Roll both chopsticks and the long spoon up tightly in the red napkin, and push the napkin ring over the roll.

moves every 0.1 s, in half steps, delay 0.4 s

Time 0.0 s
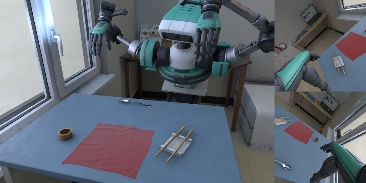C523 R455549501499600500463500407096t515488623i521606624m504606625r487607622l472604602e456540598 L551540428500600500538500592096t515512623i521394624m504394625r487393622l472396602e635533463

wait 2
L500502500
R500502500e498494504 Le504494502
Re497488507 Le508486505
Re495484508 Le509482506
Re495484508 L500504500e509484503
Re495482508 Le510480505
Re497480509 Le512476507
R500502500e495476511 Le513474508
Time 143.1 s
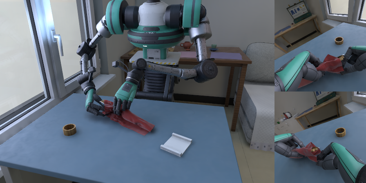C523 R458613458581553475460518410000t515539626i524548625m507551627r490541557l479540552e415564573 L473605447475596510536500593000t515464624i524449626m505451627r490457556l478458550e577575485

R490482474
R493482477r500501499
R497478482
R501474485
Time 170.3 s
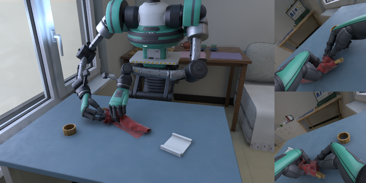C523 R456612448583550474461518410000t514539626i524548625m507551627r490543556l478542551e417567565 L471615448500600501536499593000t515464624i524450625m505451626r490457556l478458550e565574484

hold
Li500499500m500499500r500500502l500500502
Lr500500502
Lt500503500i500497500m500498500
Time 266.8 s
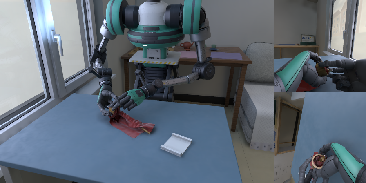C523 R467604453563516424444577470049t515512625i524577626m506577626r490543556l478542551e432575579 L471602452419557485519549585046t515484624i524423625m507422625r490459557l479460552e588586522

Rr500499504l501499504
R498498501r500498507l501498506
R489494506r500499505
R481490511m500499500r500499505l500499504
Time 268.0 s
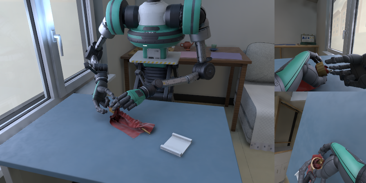C523 R461601456564530429437574475053t515513625i524581626m506581625r490540565l478539559e424570579 L471602452419557485519549585046t515484624i524423626m506423625r490458556l478458551e588586522

R493494503524490525500t500503500m500498500
R496496501523492521500t500502500i500498500
R498500501513494512500t500503500i500498500
Rt500508499i500495499m500496499r500500498l500500499
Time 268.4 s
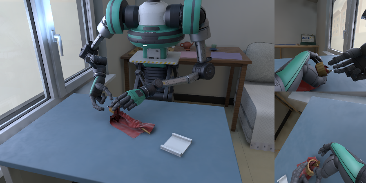C523 R458601458560554441425564483048t515515625i524579626m506578625r490540566l479539559e418567570 L471602452419557485519549585046t515484624i524423626m506423625r490458556l478458551e588586522

R502502499t500503500i500496500m500496500r500499500l500500501
R506504498500500500500t500505499i500497500m500497500r500499500l501500500
R507504497t499500500r500500501l500500501
R506504498t500504500i500495500m500495500
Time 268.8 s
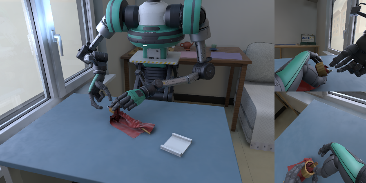C523 R457601459556566450420558486041t515519625i524576625m506576625r490541566l479539559e417568564 L471602452419557485519549585046t515484624i524423626m506423625r490458556l478458551e588586522

R505504496i500495500 Lt502482497r499499500
R506504498t501500500i500499500m500499500
Rt500506499i500497499m500498499r500500499l501500499
Rt500501500i500499500m500499500r500500501l501500500
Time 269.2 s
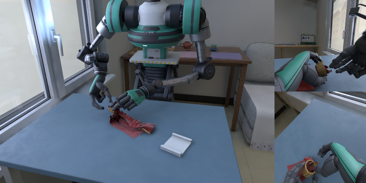C523 R459602458557566450420558486034t515523624i524572625m506572625r490540566l479539560e418569563 L471602452419557485519549585046t515484624i524423626m506423625r490458556l478458551e588586522

Rt500505499i500497499m500497499r500500499l500500499
Rt500509498i499495499m500495499r500500498l500500498
R500498500498500501500t500497500i500501500m500501500r499500500l500499500
R502498499488494507500m500502501r500500501l500500501 L502500499499506503500
R502498499478488510500i501504501m500504501 L501502497495512504500
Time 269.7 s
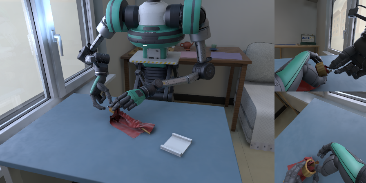C523 R459602458556566450420558486025t515528624i524568625m506568625r490540566l479539560e419569563 L471602452419557485519549585046t516484624i524423626m506423625r489457556l478458551e588586522

R503498501473484512500t500496501 L503502497493514503500
R503498501471484513500t500497500i500502500m500502500 L503502497494516502500
R503498501471484513500t500498500 L503500497495516504500
R502498499471484513500t500498500i500502500m500502500e490482530 L503500497495514504500
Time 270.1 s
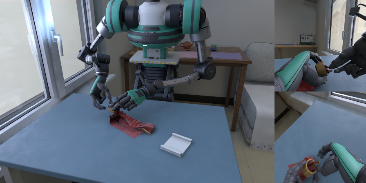C523 R459602458556564447418553478027t515526624i524568625m506568625r490540566l478539560e418568566 L471602452418556487522551583046t516484624i524423626m506423625r489457556l478458551e589585519

R502498499471484513500 L503500497494514502500
R501498502473484512500t500498500i500502500 L503500497493516503500
R501498502473484512500m500501500 L503502497493516505500
R503498501473486512500 L503500497495514504500
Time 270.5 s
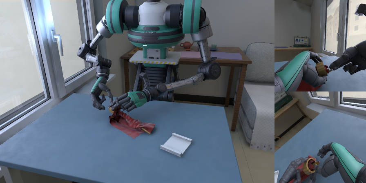C523 R460601457557558441418537457032t515523624i524570625m506570625r490540566l478539560e416565573 L471602451416553494530555578046t516484624i524423626m506423625r489457556l478458551e593583512

R503498501484492508500 L501500497496508501500
R500498500494498502500
hold
hold
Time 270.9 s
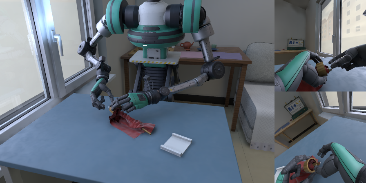C523 R460601457559551437421519441035t515521624i524572625m506572625r490540566l478539560e417563579 L472602451414551501537560571046t516484624i524423626m506423625r489457556l478458551e595581506

R506502500496514500500
R511504500491530499500t500504500i500498500m500498500l501500499e572554520
R513504500491534499500t500502500i500499500l501500500e584558518
R514502497494528500500t500503500i500499500
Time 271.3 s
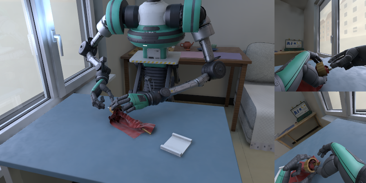C523 R460601457559550436422516440036t515521624i524572625m506572625r490540566l478539560e417564580 L472603451414551502537560570046t516484624i524423626m506423625r489457556l478458551e595581505

R511504496496518500500t501508499i499496500m500496499r500500498l500500498
R511504494t500499500i500501500m500499500r499500500l499500500
R510506492t500504500i500498500m500497500r500500499l500500499
R508504493t499497501m500500501r500500501l500500501
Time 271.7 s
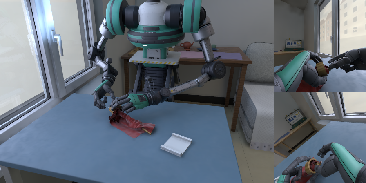C523 R462601456544546423411514457032t515524624i524571625m506570625r490540566l479539560e433575583 L472603451414551502537560570046t516484624i524423626m506423625r489457556l478458551e596581505

R505502496t500504500i500497500m500499500
Rt500498500i500499500m500501500r500500501
hold
hold
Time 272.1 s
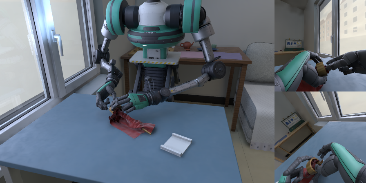C523 R464602455542545421409514460026t515527624i524569625m506568625r490540565l479539559e437577582 L472603451414551502537560570046t516484624i524423626m506423625r489457556l478458551e596581505

R502502499t500502500m500499500
R503504501t500507499i500498500m500497499r500500498l500500499
R503504501t500504500i500496500m500496500r500500501l501500500
R503504501i500498500m500499500r500501500
R504504500t500499501m500500501r500500501l500500501
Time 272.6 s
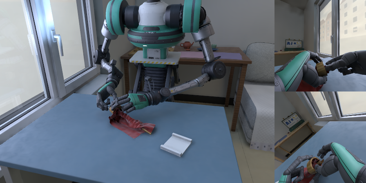C523 R465603455542545421409513460028t515526624i524568625m506568625r490540566l479539559e437577582 L472603451414551502537560570046t516484624i524423626m506423625r489457556l478458551e596581505

R505504502t500499500
R503502501t500504499i500498499m500498499r500500499l500500499
Rt500508498i499495499m500495498r500500497l501500497
Rt500508498m500495498
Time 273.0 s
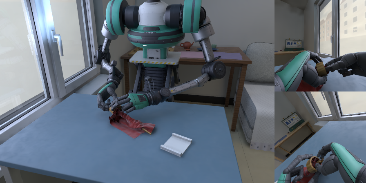C523 R465604455542545421409513460021t515529624i524565625m506566625r490540566l479539559e438578582 L472603451414551502537560570046t516484624i524423626m506423625r489457556l478458551e596581505

Rr500500497l501500497
Rt499496502i501501501m500500502r500500502l500500502
Rt499495501i501503501m500502501
Rt500501500i501500500m500499500r500500501l500500501
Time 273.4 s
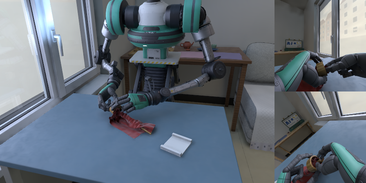C523 R466604455542545421410514460011t516536623i523562624m506562624r490540564l479539557e439578582 L472603451414551502537560570046t516484624i524423626m506423625r489457556l478458551e596581505

Rt500498500i500500501m500500501r500500501l500500501
Rt500500501i500498501m500498501
Rt500501501i500496500m500496500 Lt500482497i498509498
Ri500494500m500494500
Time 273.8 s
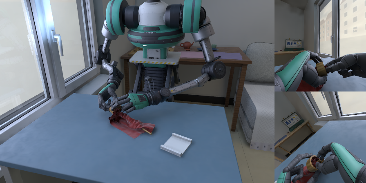C523 R466604455542545421409513460014t515534623i524563625m506563625r490540565l479539559e439578582 L472603451414551502537560570046t516484624i524423626m506423625r489457556l478458551e596581505

Rt500504501i500494500m500494500
Rt500504500i500495500m500495500
Rt500505500i500494500m500499500
Rt500507500i500494500
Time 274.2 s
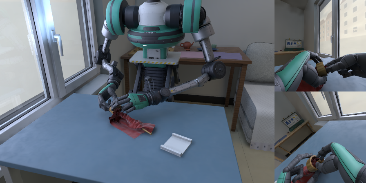C523 R466604455542545421409513460009t515535624i524559625m506559625r490540566l479539559e439578582 L472603451414551502537560570046t515484624i523423625m506423625r489457556l478458551e596581505

Rt499507499i500494499m500499499
Rt499508499i500494498
Rt499507498i499497499m500494498
Rt500511496i498496499m499492497r500501498l500500498
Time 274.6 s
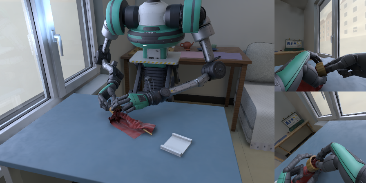C523 R466604455542545421410514460003t516537625i524553626m506558627r490540566l479539559e439578582 L472603451414551502537560570046t515484624i523423625m506423625r489457556l478458551e596581505

Rt500514495i498495498m499490496r500500497
Rl501500497
Rr500500497
Rr500500497l501501498
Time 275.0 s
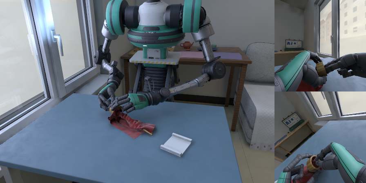C523 R466604455542545421410514460000t515539626i524549625m507559627r490540565l479539559e439578582 L472603451414551502537560570046t514484624i523423625m506423625r489457556l478458551e595581505

Rt501514495i499497499m500490496l500500498
Rr500500497l500500498
hold
Rr499501497l500501498
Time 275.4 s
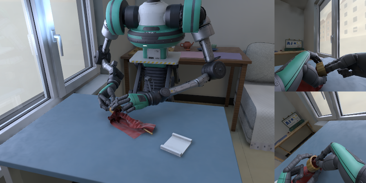C523 R466604455542545421409513460000t515539625i523546624m506558627r491540562l479539556e439578582 L472603451414551502537560570046t514484624i523423625m506423625r489457556l478458551e595581505

Rt501511497i499498499m499492496l500501498
Rt501508498i499499500m499493497
R496498501r500501501l500501500
R493496503l500500501
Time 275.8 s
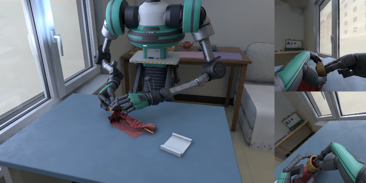C523 R466604455542545421409513460000t515539625i524547625m507558627r490540559l479540554e439578582 L472603451414551502537560570046t514484624i523423625m506423625r489457556l478458551e595581505

R491496504r500501502
R491496504
R491496505
R491496505
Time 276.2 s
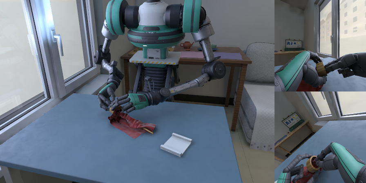C523 R465604455542545421410514460000t514539625i523548625m506558627r490541558l478541553e438577583 L472603451414551502537560570046t514484624i523423625m506423625r489457556l478458551e595581505

R491496504
R491496504
hold
hold
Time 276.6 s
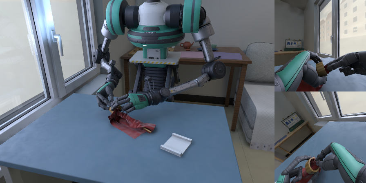C523 R463603456542545421410514460000t514539625i523548625m506558627r490542559l478540553e437576584 L472603451414551502537560570046t514484624i523423625m506423625r489457556l478458551e595581505

hold
hold
hold
Rt501506498i501500500m500495497r500499501l501500502 Lt502482497i500508499
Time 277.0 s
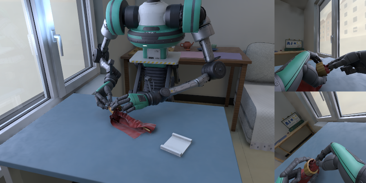C523 R462603457542545421409513460000t514539625i523548625m506558627r490542559l478540553e436576584 L472603451414551502537560570046t514484624i523423625m506423625r489457556l478458551e595581505

Rt501498499i501509501m500502498r500499503l500500502
Rt501488499i501517502m500509498r500498504l500500503
Rt500485499i500520500m500511498r500498504l500500503
Rt500486499m500510499r500499503
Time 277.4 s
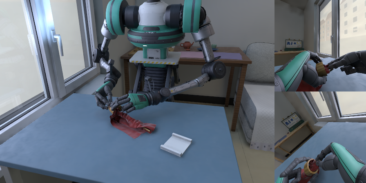C523 R462603457542545421409513460000t514539625i523548625m506558627r490542560l478540554e436576584 L472603451414551502537560570046t514484624i523423625m506423625r489457556l478458551e596581505

Rt500493500m500505500r500500502l500500502
hold
Rr500501501
Rl501499501
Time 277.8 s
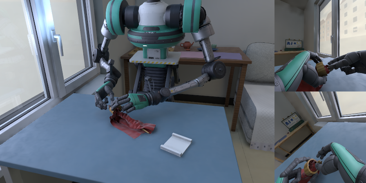C523 R462603457542545421409513460026t515526624i524567626m506568625r490539564l478540557e436576584 L472603451414551502537560570046t515484624i523423625m506423625r489457556l478458551e596581505

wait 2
R499496503499498503500
R500490506497494503500
R500488506495494504500
R498490507495494504500
R498490507495494504500e483488506
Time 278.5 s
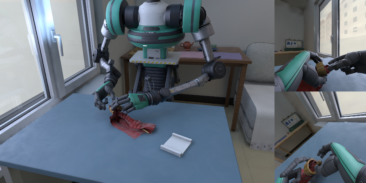C523 R462602457542545421410513460031t515524624i524570625m506570625r490540566l479539559e435575585 L472603451414551502537560570046t515484624i523423625m506423625r489457556l478458551e596581505

R500488506495494504500
hold
hold
hold
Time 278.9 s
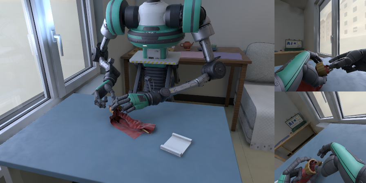C523 R462600458544543422411509455031t515524624i524570625m506570625r490540566l479539559e433573586 L472603451414551502537560570046t515484624i523423625m506423625r489457556l478458551e596581505

hold
Rt500496501i499506501m500496498
Rt500486502i497517502m499483486
Rt499473501i496528501m499476470
Rt500470498i493528498m500480460
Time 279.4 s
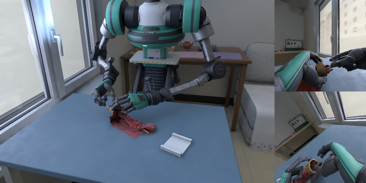C523 R462599459545543422412507453031t515524624i524570625m506570625r490540566l479539559e432572587 L472603451414551502537560570046t515484624i523423625m506423625r489457556l478458551e596581505

Rt500477496i494519496m501489466
hold
hold
Ri499503499m500501495
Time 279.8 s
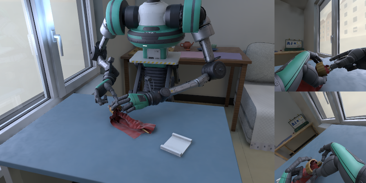C523 R462599459545543422412507453057t514499626i520597627m505546596r490540566l479539559e432572587 L472603451414551502537560570046t515484624i523423625m506423625r489457556l478458551e596581505

Rm500501497
hold
hold
hold
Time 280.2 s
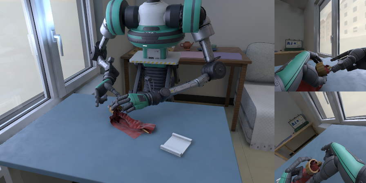C523 R462599459545543422412507453070t515488623i516603625m506543577r490540566l479539559e432572587 L472603451414551502537560570046t515484624i523423625m506423625r489457556l478458551e596581505

hold
Rt500509502i500497501
Rt500515502i500492502
Rt500517501i500489501
Rt500512500i500488500
Rt500511500i500489500
Rt500512500i500488500
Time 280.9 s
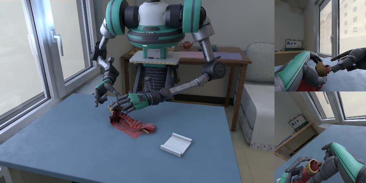C523 R462599459545543422412507453067t515491624i515604624m506544575r490540566l479539559e432572587 L472603451414551502537560570046t515484624i523423625m506423625r489457556l478458551e596581505

Rt500516500i500487500
Rt500513500i500488500
Rt500509500i500488500
Rt500506500i500489500
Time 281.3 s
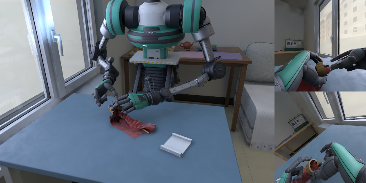C523 R462599459545543422412507453043t515509624i515589625m506544575r490540566l479539559e432572587 L472603451414551502537560570046t515484624i523423625m506423625r489457556l478458551e596581505

Rt500501499i500496499m500500499
Rt500499500i499499500
Rt501499500i500499500
Rt500504499i500494499m500500499r500500499
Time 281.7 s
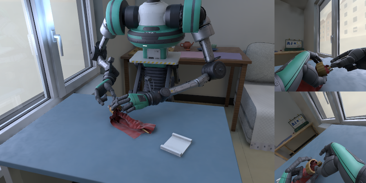C523 R462599459545543422412507453020t515523624i515574625m506544575r490540566l479539559e432572587 L472603451414551502537560570046t515484624i523423625m506423625r489457556l478458551e596581505

Rt500502500i500498500m500500501r500500501
Rt500502500i500499500m500500501r500499500
Rt500504500i500496500m500500499r500500499l500500499
Rt500500501i500499500m500500501r500500499l500499500
Rt500504499i500495499m500500499l500500499
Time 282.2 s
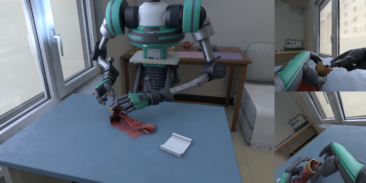C523 R462599459545543422412507453015t515525624i515567625m506544573r490540566l479539559e432572587 L472603451414551502537560570046t515484624i523423625m506423625r489457556l478458551e596581505

R501502497t500498500i500502500m500500501r500500501l500500501
R504502494
R506502493
R509504495
R507504495
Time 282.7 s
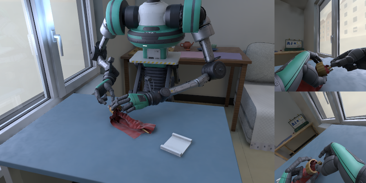C523 R462599459545543422412507453011t515528624i515565625m506543574r490540565l479539559e432573587 L472603451414551502537560570046t515484624i523423625m506423625r489457556l478458551e596581505

R507504495
R503502497
hold
hold
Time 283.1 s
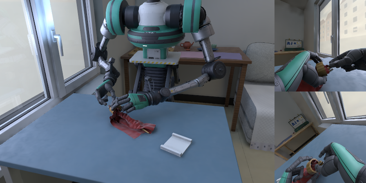C523 R463600457545543422412507453014t515526624i516567625m506544574r490540566l479539560e433574585 L472603451414551502537560570046t515484624i523423625m506423625r489457556l478458551e596581505

hold
R503502497
R508504493
R507504491t500503500i500498500
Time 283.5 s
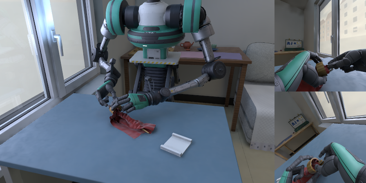C523 R464600457545543422412507453014t515526624i516567625m506544574r490540566l479539560e434575585 L472603451414551502537560570046t515484624i523423625m506423625r489457556l478458551e596581505

R506506493t500500501i499500500
R505504496t500503500i500498500
Rt500499500i500501500
hold
Rt500501500i500499500
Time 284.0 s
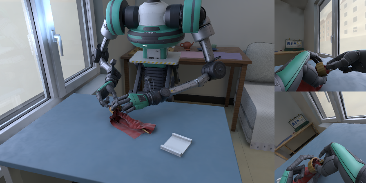C523 R465601455545543422412507453013t515527624i516566625m506544574r490540566l479539560e435576583 L472603451414551502537560570046t515484624i523423625m506423625r489457556l478458551e596581505

R500500500t500503500
Rt501508499i501494499m500500498r500500498l500500498
Rt500501500i500498500m499500500r499500500l501500500
Rt500504499i500497499m500500499r500500499
Rt499497501i499502501m500500501r500500501l500500501
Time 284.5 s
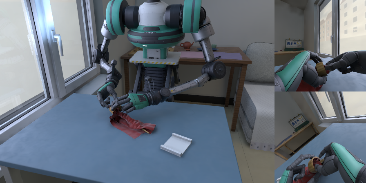C523 R465602455545543422412507453012t515528624i516566625m506543574r490540566l479539560e436576583 L472603451414551502537560570046t515484624i523423625m506423625r489457556l478458551e596581505

R502500499t500502500i499500500
Rt500506499i500495499m500500498r500500498l500500498
Rt500501500i500497500m500500501r500501500l501500500
Rt500503499m500500501
Rt500499501i500502501r500500501l500500501 Lm500510497
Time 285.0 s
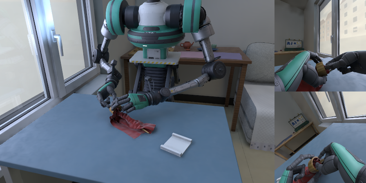C523 R465602455545543422412507453007t515531624i516564625m506543573r490540566l479539559e436576583 L472603451414551502537560570046t515484624i523423625m506423625r489457556l478458551e596581505

R502500499t500498500
Rt500503499i500496499m500500499
Rt500501500i500499500m500501500
Rt500501500i500499500m499500500
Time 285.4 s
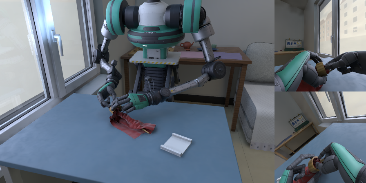C523 R466602455545543422412507453002t515535624i516562625m506543574r490541566l479539559e436576583 L472603451414551502537560570046t515484624i523423625m506423625r489457556l478458551e596581505

Rt501505499i501495499m500500499r500500499l500500499
Rt501511497i502489497m500500497r500500497l501500497
Rt500499501i500500501m500500501r500500501l501500500
Rt499498501i499502501m500500501r500500501l500500501
Rt500503499i500497499m500500499r500501500l500501500
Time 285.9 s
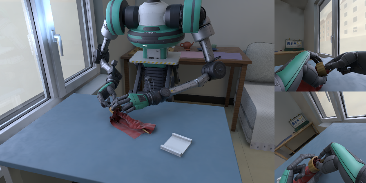C523 R466602454545543422412507453001t515535624i516560625m506544574r490540566l479539559e436577583 L472603451414551502537560570046t515484624i523423625m506423625r489457556l478458551e596581505

Rt499497501i499502501m500500501r500500501l500500501
Ri500502501m500500501
Rt499495501i499504501
Ri500501500
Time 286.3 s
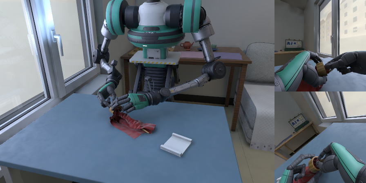C523 R466602454545543422412507453000t516540623i516555624m506544572r490541565l479540558e436577583 L472603451414551502537560570046t515484624i523423625m506423625r489457556l478458551e596581505

Rt500499500
Rt500503500i500497500
Rt500505500i500495500
hold
Rt500504500i501495500
Rt500504500i501495499
Rt500504500i501494499
